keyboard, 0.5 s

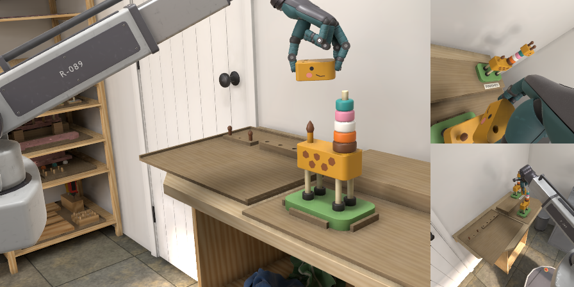R 196 138 1008, -5 99 -15, 96 0 -29, 69, tips 15 1 123, 24 85 123, 6 85 123, -8 29 64, -17 31 56. Base. Camera 447, -2 27 96, 100 6 0

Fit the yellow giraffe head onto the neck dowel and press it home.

> d35 r8 s69 e28 x15 thumb -1 -1 1
